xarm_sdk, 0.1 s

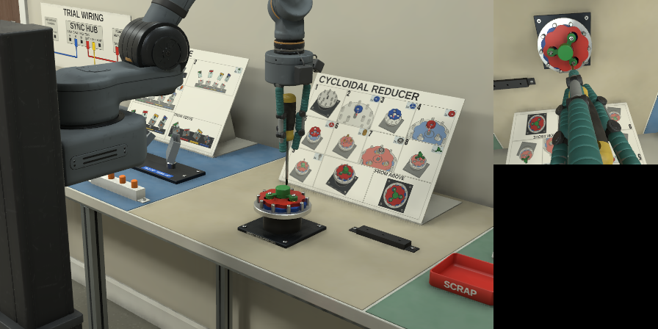R 516 -93 189, 1 -1 -100, -64 77 -1, 26. Base. Camera -650 -1079 655, 69 65 -32, 69 -72 1
arm.set_servo_cartesian([516.5, -92.7, 188.8, -179.4, 0.0, -140.1])
arm.set_gripper_position(170)
base.move(0.0, 0.0, 0.0)

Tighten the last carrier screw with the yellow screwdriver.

arm.set_servo_cartesian([515.0, -90.0, 188.7, -179.4, -0.3, -111.1])
arm.set_gripper_position(0)
base.move(0.0, 0.1, 0.0)
